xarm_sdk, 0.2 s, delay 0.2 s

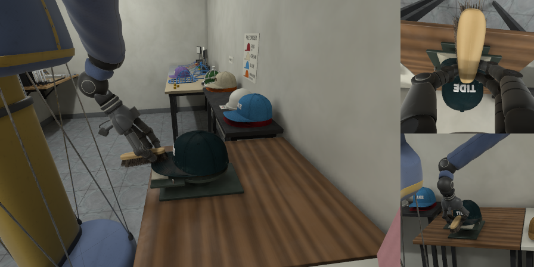R 516 -127 125, 50 7 -87, -18 98 -2, 31, tips 0 -26 176, 15 27 177, -15 27 178. Base. Camera 723 -714 469, -7 90 -42, 100 7 -3
arm.set_servo_cartesian([516.0, -126.6, 125.2, -178.5, 30.0, -169.0])
arm.set_gripper_position(172)
arm.move_thumb(0.0, -26.4, 175.8)
arm.move_index(15.2, 26.5, 177.0)
arm.move_middle(-15.2, 27.3, 177.5)
base.move(0.0, 0.0, 0.0)

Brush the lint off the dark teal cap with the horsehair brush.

arm.set_servo_cartesian([510.9, -90.9, 119.0, -171.1, 29.5, -166.0])
arm.set_gripper_position(90)
arm.move_thumb(0.0, 2.2, 163.7)
arm.move_index(15.2, 4.1, 169.4)
arm.move_middle(-15.2, 5.6, 170.1)
base.move(0.0, 0.1, 0.0)
